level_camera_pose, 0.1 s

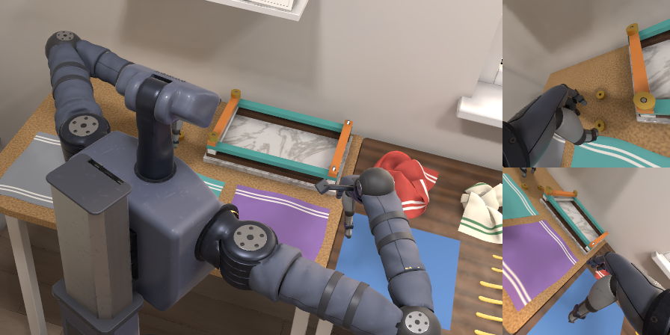R 310 1212 1144, 0 100 0, -4 0 100, 96, tips 15 -12 123, 21 106 124, 4 106 125, -13 107 122, -28 104 102. L -105 1288 1464, 0 100 0, 27 0 -96, 34, tips 15 -14 125, 15 -83 125, 6 -44 74, -10 -40 66, -22 -39 60. Base. Camera 2144, 5 69 72, 100 -8 0
R577803536500600500496500600096t500500500i500500500m500500500r500500500l500500500 L474822616500600500527500404034t500500500i500500500m500500500r500500500l500500500 B500500500

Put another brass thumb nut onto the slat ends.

L473824615500600500527500404027t500497500i500509500
